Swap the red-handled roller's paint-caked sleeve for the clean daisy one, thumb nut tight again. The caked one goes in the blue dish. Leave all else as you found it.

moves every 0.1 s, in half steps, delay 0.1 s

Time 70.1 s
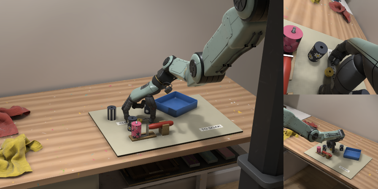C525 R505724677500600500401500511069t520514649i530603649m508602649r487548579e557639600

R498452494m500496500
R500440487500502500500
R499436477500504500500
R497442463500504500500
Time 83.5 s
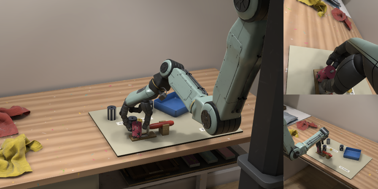C525 R501715646501600503402500520041t520526649i530586650m508586650r487549579e563661564

R501498502496468501500
R501500502498464501500
R500500500498464501500
R500498500500464500500
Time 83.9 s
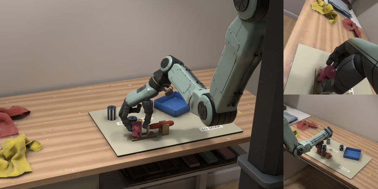C525 R501715646499600501400499494041t520526649i530586650m508586650r487549579e561657573

R500498500500464500500
R500500500499466498500
R500500500499472498500
R500500500500480500500
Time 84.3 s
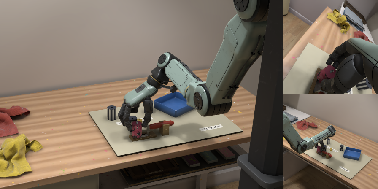C525 R501715646500600500405500468041t520526649i530586650m508586650r487549579e558653580

R500500500500490500500
hold
hold
Rt500505500i500496500m500497500
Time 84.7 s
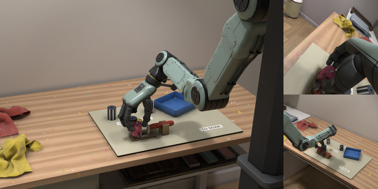C525 R501715646500600500408500462041t520526649i530586650m508586650r487549579e558652582

Rt500506500i500495500m500496500
Rt500506500i500495500m500496500
Rt500499500i500495500m500496500
Ri500499500m500496501
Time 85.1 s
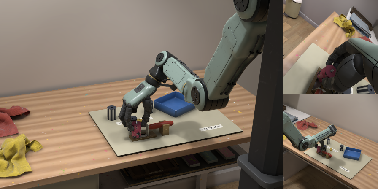C525 R501715646500600500408500462032t520530649i531581650m508582650r487549579e558652582

Rt500503499i500499499m500501500
Rt501510498i500498499m500500499r500500499
Rt501513497i500495499m500498498r500500496
Ri499494499m500496499
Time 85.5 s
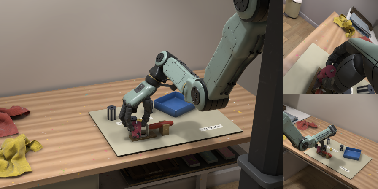C525 R501715646500600500408500462030t520532648i531581650m508582649r487549578e558652582

Rm500495499r500500496
R499500498r500500497
Rt501510498r500500497
R496498498r500501497
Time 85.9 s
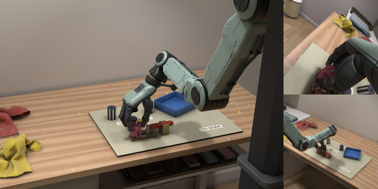C525 R501715646500600500408500462029t520532648i531580650m508581650r487549573e558652582

R495498497t501511498i499494499r500501497
Rr500501497
R499496498r500501497
R499494498
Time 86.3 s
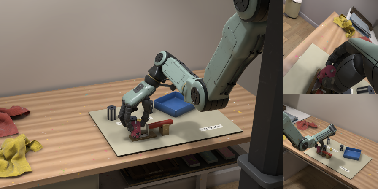C525 R501715645500600500408500462029t519532649i530580650m508581650r487551569e558653581

R497494500m500496498r500501498
R498492501
R500490500
R500492500
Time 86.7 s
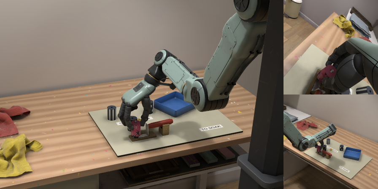C525 R501714645500600500408500462029t519532649i530580650m508581649r487551567e558653581

hold
hold
hold
R499496498
R499494498
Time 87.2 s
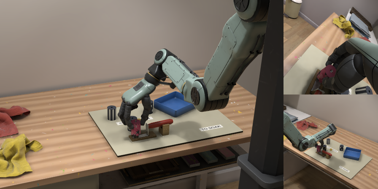C525 R501713645500600500408500462029t519532649i530580650m508581649r487551567e558653581

R499492498
R500490500
R500490500
R500490500
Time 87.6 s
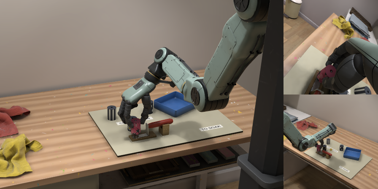C525 R501711645500600500408500462029t519532649i530580650m508581649r487551567e558653581

R500488500
R500488500
R499490498
R499490498
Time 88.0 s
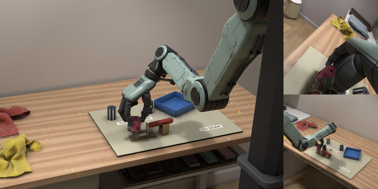C525 R501709645500600500408500462029t519532649i530580650m508581649r487551567e558653581

R500490500
R500490500
hold
hold
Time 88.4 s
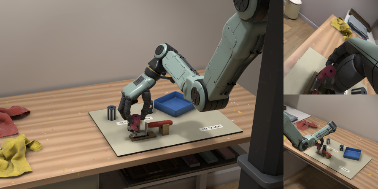C525 R500707645500600500408500462029t519532649i530580650m508581649r487551567e558653581

R500500500
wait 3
R503498500499500498500
R504500502499498496500
R504500502499498496500
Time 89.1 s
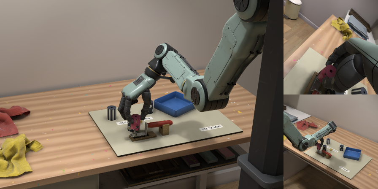C525 R501707645500600499408500462029t519532649i530580650m508581649r487551567e557652582

R504500502499500496500
R504500502499500496500
R503500500
R502500499499500498500
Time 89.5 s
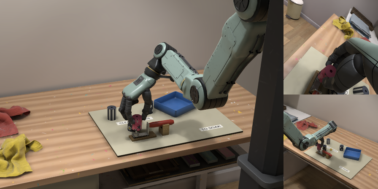C525 R502708646503600499408503461029t519532649i530580650m508581649r487551567e557652583

Rt502512497i499493498m500496499
hold
hold
hold
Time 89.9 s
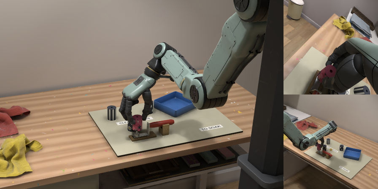C525 R502708645504600498408503461029t519532649i530580650m508581649r487551567e557651583

R500498500503502500500
hold
R500502500
hold
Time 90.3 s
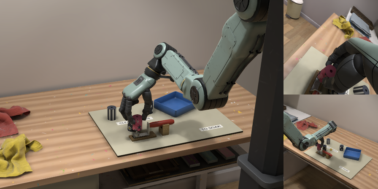C525 R502708645503600499408503462029t519532649i530580650m508581649r487551567e557652582

hold
R500500500
R502500499
R502502499
hold
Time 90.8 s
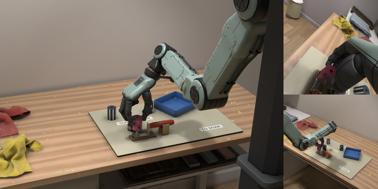C525 R502709645503600499408503462029t519532649i530580650m508581649r487551567e557652582

hold
R500500500
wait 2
R500502500
R500504500498500501500
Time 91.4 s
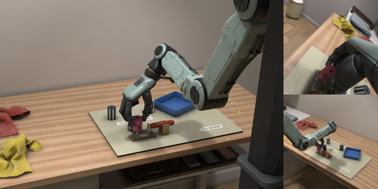C525 R502709645503600499408503462029t519532649i530580650m508581649r487551567e557652582

R500506500498500504500
R500504500
R500504497500500503500
R502502493503500503500t503511498
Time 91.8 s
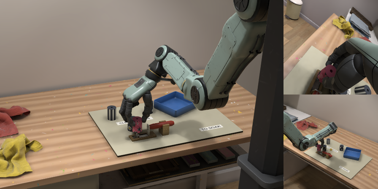C525 R502710645501600498408500462029t519532649i530580650m508581649r487551567e558652582

R503500492504500502500
R503500492504500502500
R502500493504500502500
R502498493
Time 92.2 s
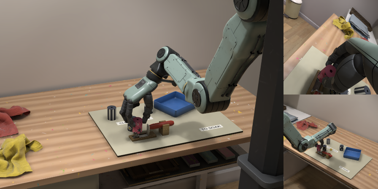C525 R502710644499600501407500462029t520532649i530580650m508581649r487551567e559654579

R502496496
R502494496
R502492496
R500492497
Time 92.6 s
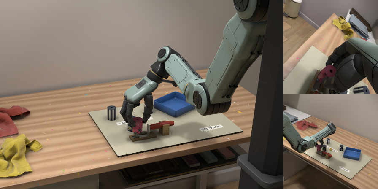C525 R503710644499600502407500462029t520532649i530580650m508581649r487551567e559654578

R500494497
hold
hold
hold
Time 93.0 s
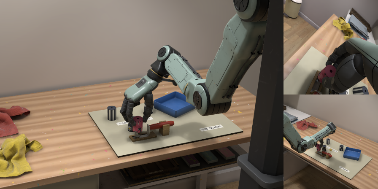C525 R503709644499600502407500462029t520532649i530580650m508581649r487551567e559654578

hold
R500496500
R500494500
R500492500
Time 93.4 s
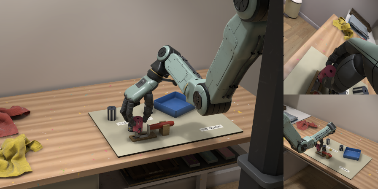C525 R503709644499600502407500462029t520532649i530580650m508581649r487551567e559654578

R499490498
R500488497
R502490499
R502490499t501512497
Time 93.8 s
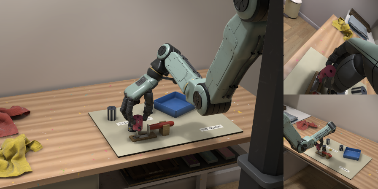C525 R503706643499600502407500462029t520532649i530580650m508581649r487551567e559654578

R500488500
R499490498
R499492498
hold
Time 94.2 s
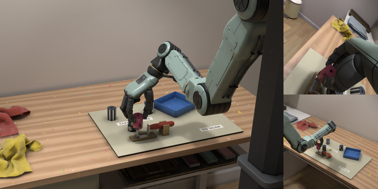C525 R503705643499600502407500462029t520532649i530580650m508581649r487551567e559654578

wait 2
R500498500
R499496498
R499492498
R499490498
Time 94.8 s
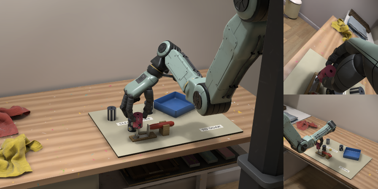C525 R502704643499600502407500462029t520532649i530580650m508581649r487551567e559654578

R499488498
R499488498
R500488497
R500490497
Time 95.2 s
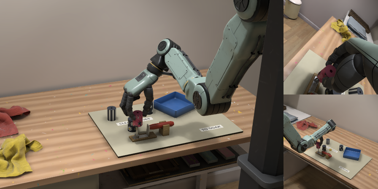C525 R502702643499600502407500462029t520532649i530580650m508581649r487551567e559654578

hold
R500498500
hold
hold
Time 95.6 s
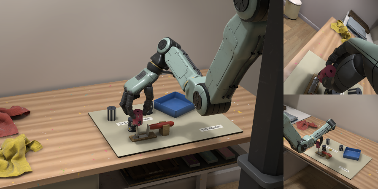C525 R502701643499600502407500462029t520532649i530580650m508581649r487551567e559654578

R500498500t501511498i500493498
R500494500
R500492497
R500490497
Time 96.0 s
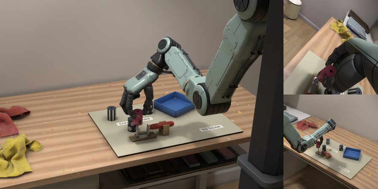C525 R502700643499600502407500462029t520532649i531579650m508581649r487551567e559654578

hold
hold
hold
R500496500
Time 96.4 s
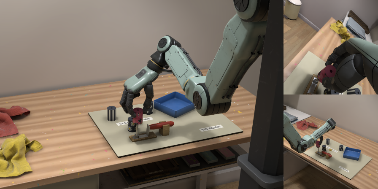C525 R502699643499600502407500462029t519532649i531579650m508581649r487551567e559654578

R500492500
R500490500
R499488498
R500486500
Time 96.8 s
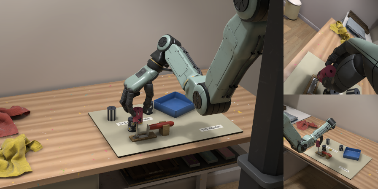C525 R502698642499600502407500462029t519532649i531579650m508581649r487551567e559654578

R500484500497500500500
R500486500
R500490500
R500494500
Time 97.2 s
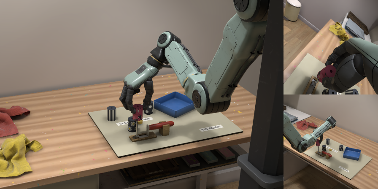C525 R502695642499600500407500462029t519532649i531579650m508581649r487551567e559654579

hold
hold
R509500513499506498500
R516500528499514498500
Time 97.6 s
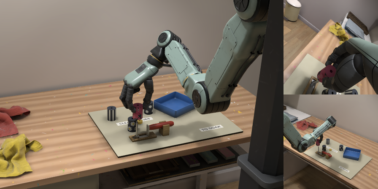C525 R502694643500600500407500463029t519532649i531579650m508581649r487551567e559653580

R526500546500524500500
R537502561501532502500
R542504570501534502500
R544504573500534500500t503512497
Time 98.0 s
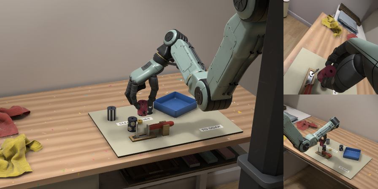C525 R509695654500600500402500482029t519532649i531579650m508581649r487551567e562652584

R544502576500534500500
R544502576502534499500
R544504573502534499500
R543504571503534500500
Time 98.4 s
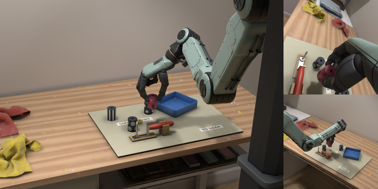C525 R520696672500600499401500511029t521532649i532580650m508581649r487551567e566648590

R544506573503534500500
R543506574502534499500
R543508574502534499500
R543510574502536499500
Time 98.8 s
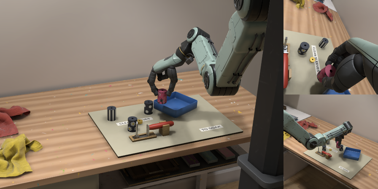C525 R529697686500600499406500533029t521532649i532580650m508581649r487551567e569644597

R543512574502536499500
R541512573503534500500
R540516568503534500500
R537520561502534499500
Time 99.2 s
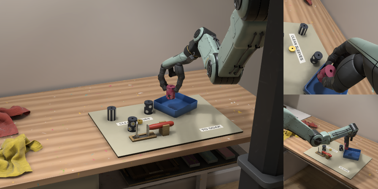C525 R539700702499600499418500557029t521532649i532580650m508581649r487551567e572637605

R525522544502534499500
R513520528504532499500
R503514510504526499500
R498508501502518499500
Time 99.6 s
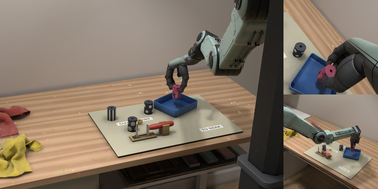C525 R544705711499600500434500575029t521532649i532580650m508581649r487551567e572636606

Rt501511498i498493498m500497499
R500500500502502499500
hold
hold
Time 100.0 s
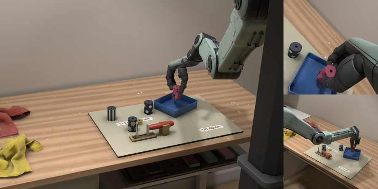C525 R544706711500600500439500579029t520532649i531580650m508581649r487551567e572637605

R499512498
R499526498
R500540500
R501546502
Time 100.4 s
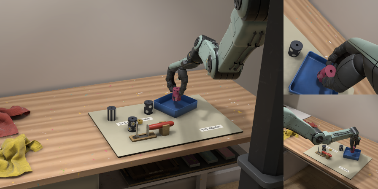C525 R544710711500600500439500579029t520532649i531580650m508581649r487551567e572635606

R500538500
R499526498
R500514500
R500506500
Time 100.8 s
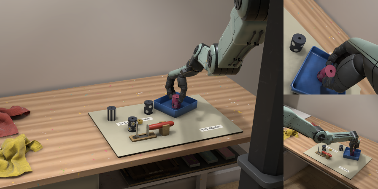C525 R544717711500600500439500579029t520532649i531580650m508581649r487551567e571633609

hold
hold
Rt501506499i500497499m500498500
Rt501500500i500500501m500499500
Rt500499500i500501500m500501500
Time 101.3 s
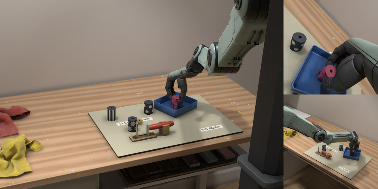C525 R544717711500600500439500579030t520531649i531580650m508581650r487551567e571633609

hold
Rt500499500i500501500m500502500
Ri500501500
Rt500495500i500505500m500505500r500500501
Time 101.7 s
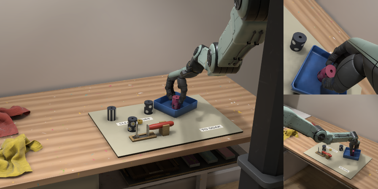C525 R544718711500600500439500579034t520530649i531582650m508583650r487551567e571633609

Rt500492500i500508500m500508500r500498506
Rt500490499i500511500m500511500r500499506
Rt500490499i500511500m500511500r500499507
Rt500492500i500508500r500499506
